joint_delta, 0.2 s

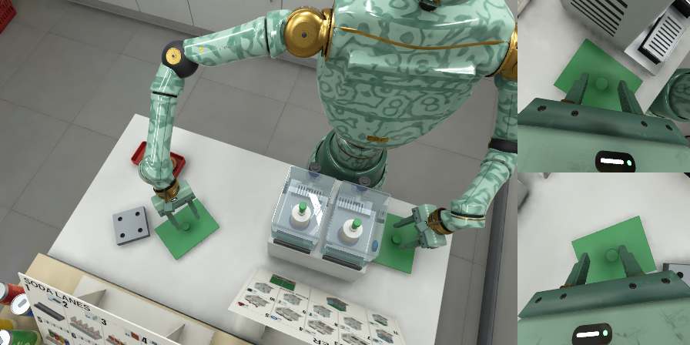R joints 41 78 -70 75 134 -45 -57, 427 -525 831, 37 31 -87, 65 -76 0, 54. L joints 14 25 -29 112 77 -99 -10, 383 107 828, 11 -48 -87, -98 -22 0, 54. Torso joints 364. Base. Camera 719 -230 1869, -42 -9 -90, -15 99 -3

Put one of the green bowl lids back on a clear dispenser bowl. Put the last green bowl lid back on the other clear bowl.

R493466512434528475463500 L484491500475467538457500 B500500500
